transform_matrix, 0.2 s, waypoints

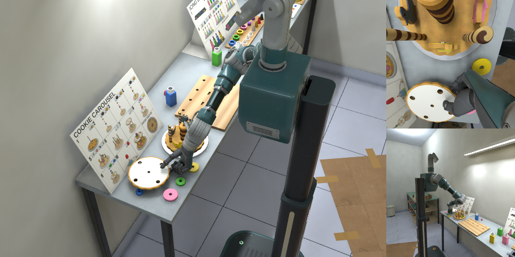R 417 38 38, 61 70 -38, -24 -29 -93, 13, tips 15 27 125, 15 66 126, 7 44 74, -10 40 66, -21 39 59. Base. Camera -202 1114 1530, 29 -63 -72, -92 -40 -2
matrix: 0.753 -0.244 0.611 0.417 -0.658 -0.287 0.696 0.038 0.005 -0.926 -0.377 0.038; gripper: 0.013; thumb: 0.015 0.027 0.125; index: 0.015 0.066 0.126; middle: 0.007 0.044 0.074; ring: -0.010 0.040 0.066; little: -0.021 0.039 0.059
base: 0.000 0.000 0.000

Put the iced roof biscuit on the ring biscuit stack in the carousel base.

matrix: 0.753 -0.244 0.610 0.416 -0.658 -0.287 0.697 0.038 0.005 -0.926 -0.377 0.038; gripper: 0.008; thumb: 0.015 0.031 0.125; index: 0.015 0.061 0.126; middle: 0.006 0.044 0.073
